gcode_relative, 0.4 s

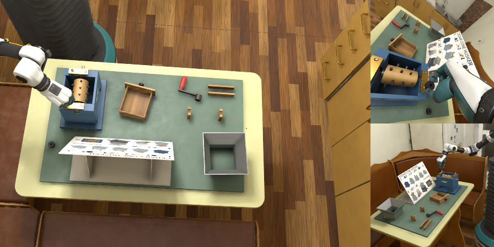R 493 -428 225, 0 0 -100, 98 19 1, 12, tips 15 27 124, 15 63 125, 7 45 63, -10 43 55, -22 42 51. Base. Camera 1145 -796 1817, -13 33 -94, 83 54 8

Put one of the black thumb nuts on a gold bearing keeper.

G91 G1 X0.2 Y0.3 Z-6.9 A0.0 B0.6 C0.0 S0.0
